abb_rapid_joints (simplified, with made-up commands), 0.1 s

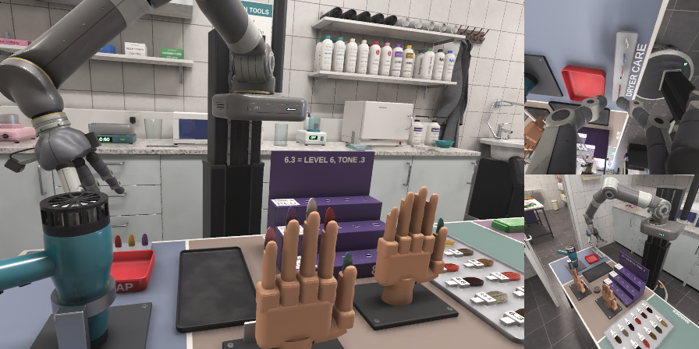R joints 42 65 -40 87 34 81 64, 324 -477 113, 15 33 -93, -97 21 -9, 15, tips 0 -20 176, 30 125 157, 0 19 178, -30 123 159. Torso joints 897. Camera 998 -436 342, -86 45 -22, 45 89 5
MoveAbsJ [41.9,64.8,-39.6,87.3,33.8,80.7,63.8], v10, fine, tool0;
g_MoveTo 15.3;
Set_thumb [0.0,-20.1,175.6];
Set_index [30.3,124.6,157.0];
Set_middle [0.0,18.5,177.9];
Set_ring [-30.3,122.7,158.9];
Set_torso [897.2];

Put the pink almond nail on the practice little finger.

MoveAbsJ [45.8,70.5,-39.2,78.8,28.6,86.7,65.2], v400, fine, tool0;
g_MoveTo 15.1;
Set_thumb [0.0,-20.2,175.5];
Set_index [30.3,124.8,157.4];
Set_middle [0.0,18.7,178.1];
Set_ring [-30.3,125.1,157.2];
